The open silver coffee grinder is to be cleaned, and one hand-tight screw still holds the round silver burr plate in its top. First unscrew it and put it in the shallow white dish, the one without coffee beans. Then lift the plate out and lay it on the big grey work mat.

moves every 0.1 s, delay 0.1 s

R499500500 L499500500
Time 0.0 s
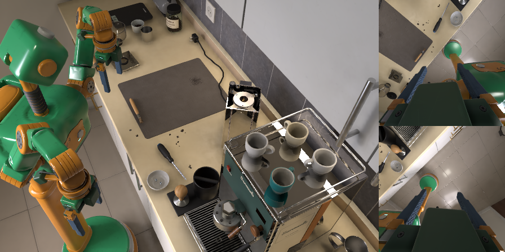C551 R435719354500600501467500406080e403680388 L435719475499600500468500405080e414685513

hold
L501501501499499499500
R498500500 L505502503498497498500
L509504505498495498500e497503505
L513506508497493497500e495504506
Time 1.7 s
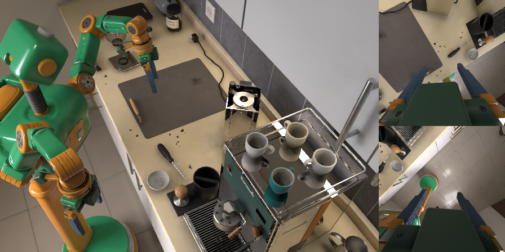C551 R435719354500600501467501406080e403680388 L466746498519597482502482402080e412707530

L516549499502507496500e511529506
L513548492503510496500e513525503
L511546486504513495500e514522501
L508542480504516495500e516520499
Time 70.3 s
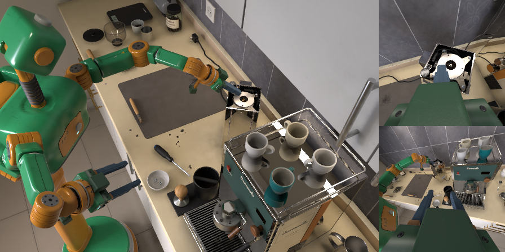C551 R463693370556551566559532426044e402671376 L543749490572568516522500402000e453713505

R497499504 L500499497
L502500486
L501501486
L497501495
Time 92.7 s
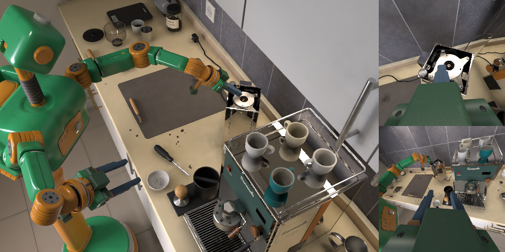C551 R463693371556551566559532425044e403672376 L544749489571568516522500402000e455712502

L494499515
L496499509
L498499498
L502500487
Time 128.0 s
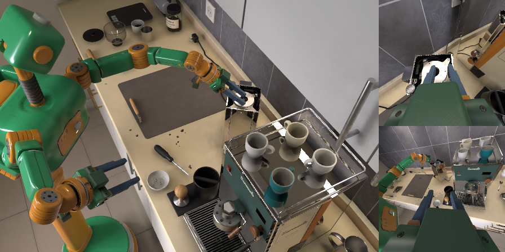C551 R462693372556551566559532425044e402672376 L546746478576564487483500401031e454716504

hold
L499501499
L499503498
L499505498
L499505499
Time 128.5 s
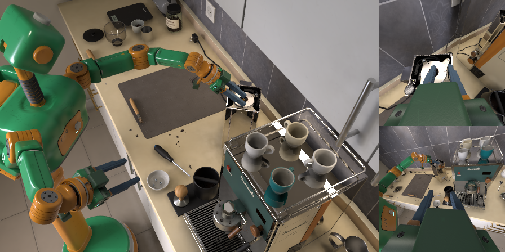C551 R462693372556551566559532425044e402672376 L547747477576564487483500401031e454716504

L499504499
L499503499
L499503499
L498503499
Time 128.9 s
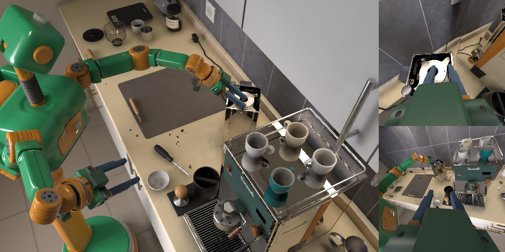C551 R462693372556551566559532425044e402672376 L547749477576564487483500401031e454717504

L497503499
L498504500
L498504500
L498503499
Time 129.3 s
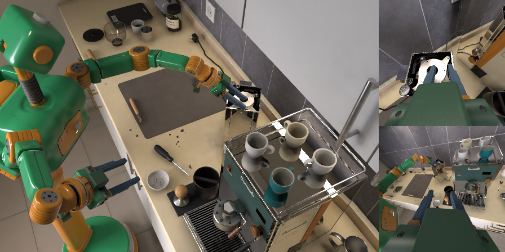C551 R462693372556551566559532425044e402672376 L547751477576564487483500401031e454718504

L498502499
L498499499
hold
hold
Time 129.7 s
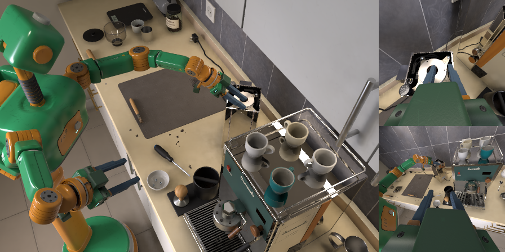C551 R462693372556551565559532425044e402672376 L547751477576564487483500401031e454718504

hold
hold
hold
L498500499500500500468
hold
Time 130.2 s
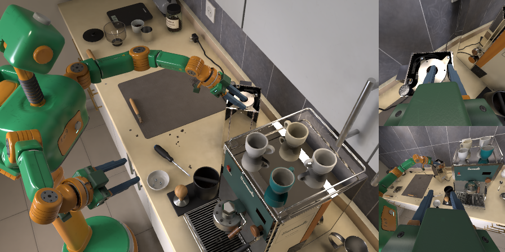C551 R462693372556551565559532425044e402672376 L547751477576564487483500401031e454718504

hold
hold
hold
hold
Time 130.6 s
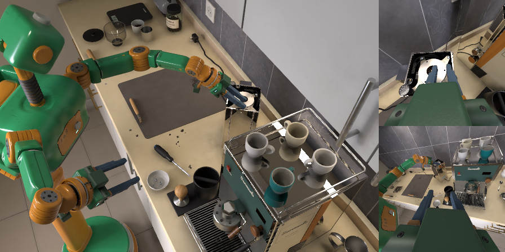C551 R462693372556551565559531425044e402672376 L547751477576564487483500401022e454718503

hold
hold
L498498500
L498497500
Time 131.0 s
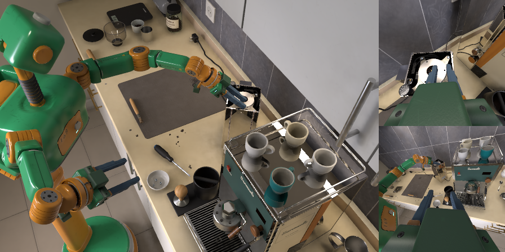C551 R462693372556551566559532425044e402672376 L547751477576564487483500401022e454718503

L498495499
L497493499
L497490500
L497488500
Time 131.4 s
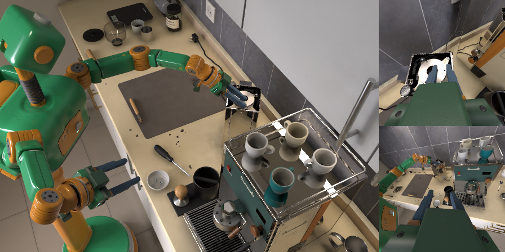C551 R462693372556551566559532425044e402672376 L547749477575564487483500401022e454717503

L497487499
L498489499
hold
L498498499
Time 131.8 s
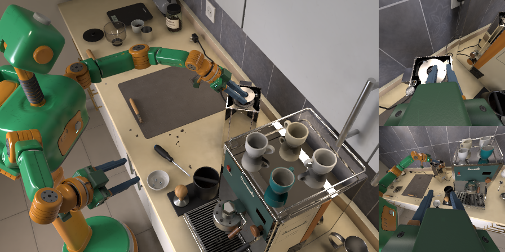C551 R462693372556551565559531425044e402672376 L547744477576564487483500401022e454715503

hold
hold
hold
L497491500
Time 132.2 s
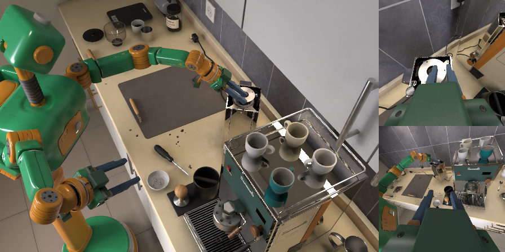C551 R462693372556551566559532425044e402672376 L547744477576564487483500401022e454715503

L496481499
L491475499
L483473500
L472481501
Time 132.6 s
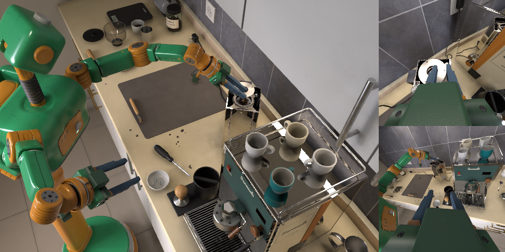C551 R462693372556551566559532425044e402672376 L545736477576564488484500401022e454713503

L463493505500499499500
L465503515500493500500
L472509524500486501500
L480512530500483501500
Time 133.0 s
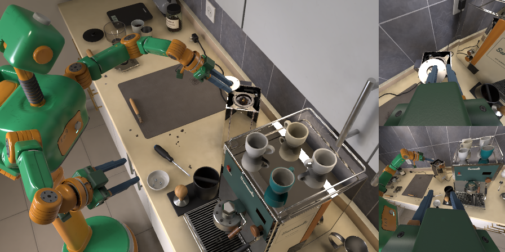C551 R462693372556551566559532426044e402672376 L532734482577564493491500400022e447713514

L485513532500481501500
L485513534501480501500
L484511534501481500500
L482509534500481500500
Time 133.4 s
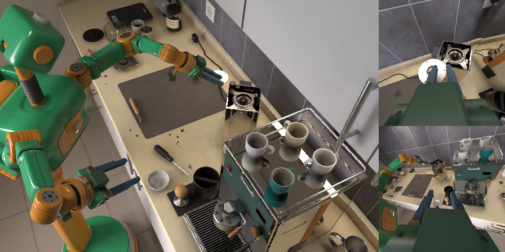C551 R462693372556551566559532426044e402672376 L526740496576564514519500402022e443714519

L480508533500481500500
L479507532500480500500
L479507532500480501500
L478506531500481501500
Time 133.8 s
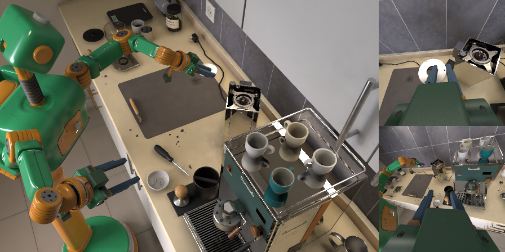C551 R462693372556551566559531425044e402672376 L519743509570564532542500409022e439715522

L477505530501481500500
L475505529501480500500
L474504528500480500500
L473503527500480500500
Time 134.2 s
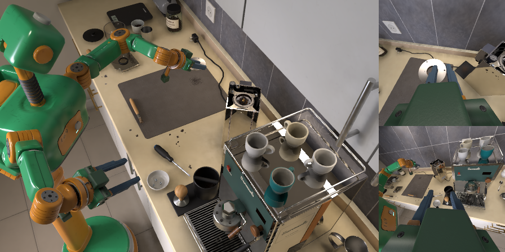C551 R462693372556551566559532425044e402672376 L509746524556564553569500428022e436716524

L473502525500481501500
L475502521500481501500
L478503518500481500500
L483508513500485500500
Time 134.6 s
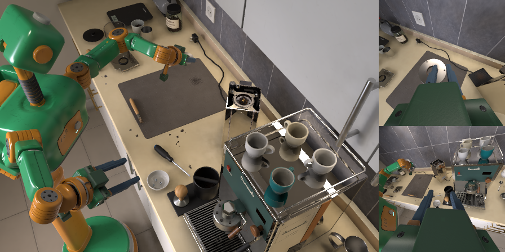C551 R462693372556551566559531425044e402672376 L498747535538564566587500450022e435716525

L487513509500490501500
L490520506
L493526504501499500500
L494533503
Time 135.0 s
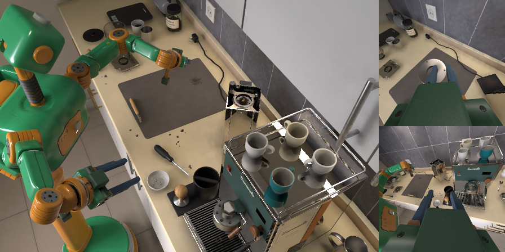C551 R462693372556551566559532425044e402672376 L494754539530564571592500461022e434717526

L495540502
L497543500
L499543499499500500500
L499540498
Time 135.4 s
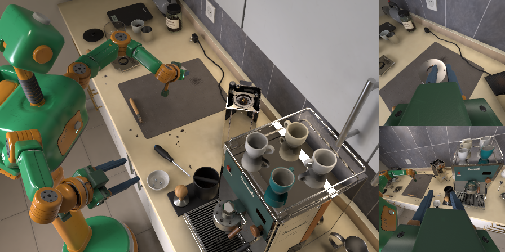C551 R462693372556551565559531425044e402672376 L493772540530564571592500461022e434720526

L498538498
L498536499
L498535499
L498536498e511513488
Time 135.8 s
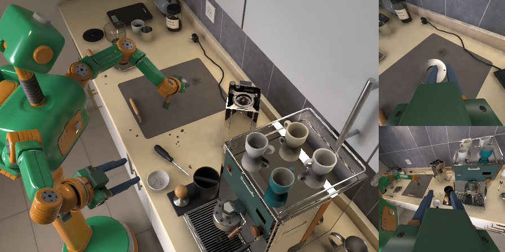C551 R462693372556551565559532425044e402672376 L493789540530564571592500462022e437725523

L499534498
L499526498
L498517499
L498508499
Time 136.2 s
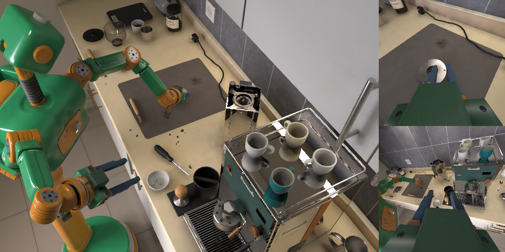C551 R462693372556551565559531425044e402672376 L493803540530564571592500461022e441731518

hold
hold
hold
hold
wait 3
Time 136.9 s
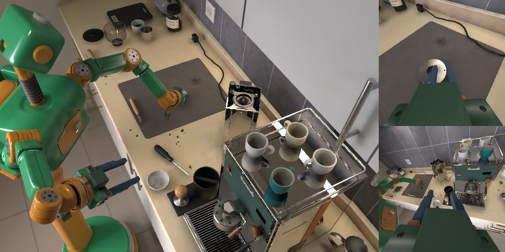C551 R462693372556551565559532425044e402672376 L493804540530564570592500461022e441732517

hold
L499500499
L499502499
L499504500
L498505499
L498505499
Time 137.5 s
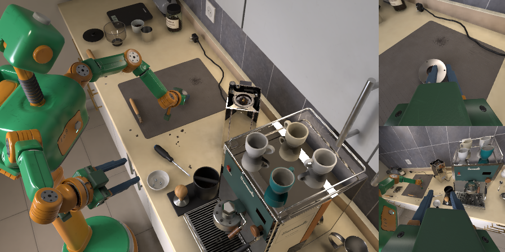C551 R462693372556551565559531425044e402672376 L493806540530564571592500461022e442733516

L499504499
L499504499
L498504499
L498499499
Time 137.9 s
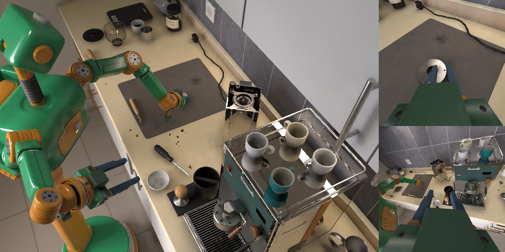C551 R462693372556551565559531425044e402672376 L493808540530564571592500461022e442734515

hold
hold
hold
hold
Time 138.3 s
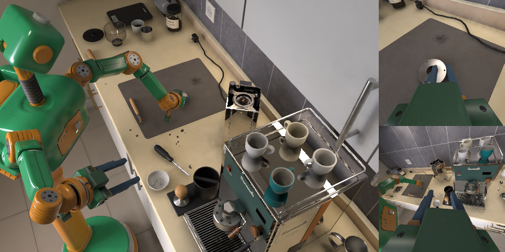C551 R462693372556551565559531425044e402672376 L493808540530564570592500461022e442734515

hold
L499499499500500500510
L499499500500500500509
L498498499
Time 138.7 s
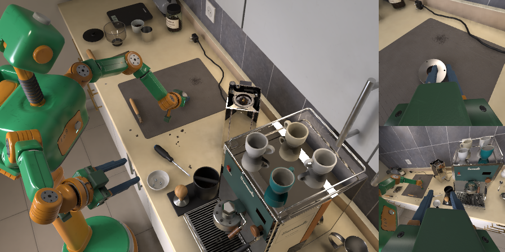C551 R462693372556551566559532425044e402672376 L493808540530564570592500461032e442734515

hold
L499499500
hold
hold
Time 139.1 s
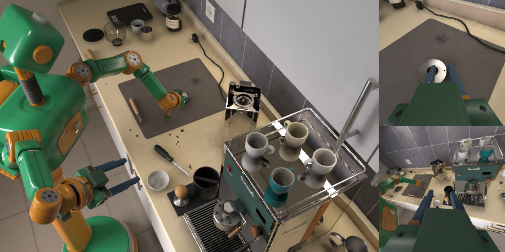C551 R462693372556551565559531425044e402672376 L493808540530564570592500461031e442734515

L498497499
L498492499
L499484500
L499476499
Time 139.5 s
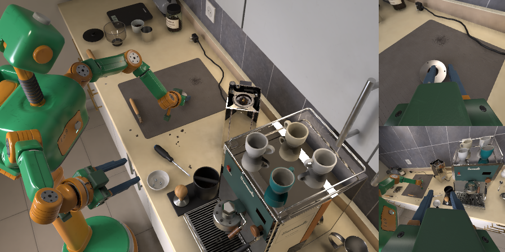C551 R462693372556551566559532425044e402672376 L493805540530565570592500461031e442733516

L496467493
L492462485
L491465482
L491475484
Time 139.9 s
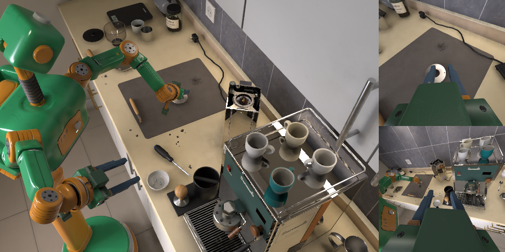C551 R462693372556551566559532425044e402672376 L491791535530565570592500461031e439727521

L494486489
hold
hold
hold
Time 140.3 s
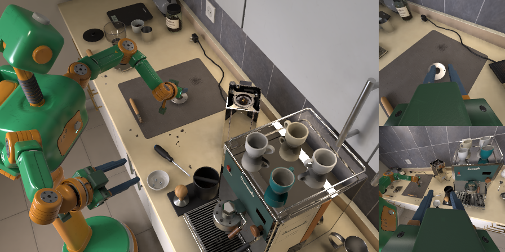C551 R462693372556551566559532425044e402672376 L490786532530565570592500461031e438725522

hold
hold
L498500499
hold
hold
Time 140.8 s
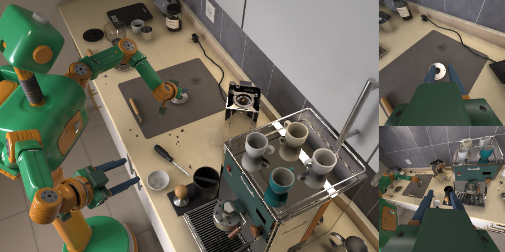C551 R462693372556551565559531425044e402672376 L489786532530564571592500461031e439725522

hold
hold
hold
hold
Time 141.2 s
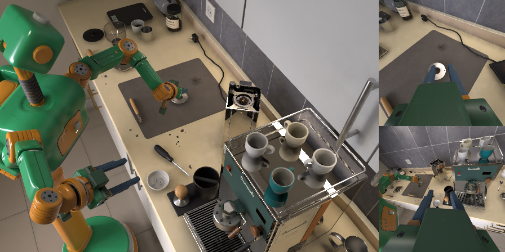C551 R462693372556551565559532425044e402672376 L490786532530564571592500461031e439725522

hold
hold
hold
hold
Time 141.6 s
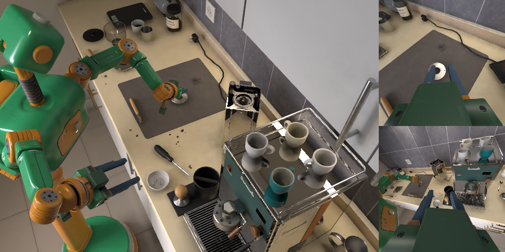C551 R462693372556551565559532425044e402672376 L490786532530564571592500461031e439725522

done
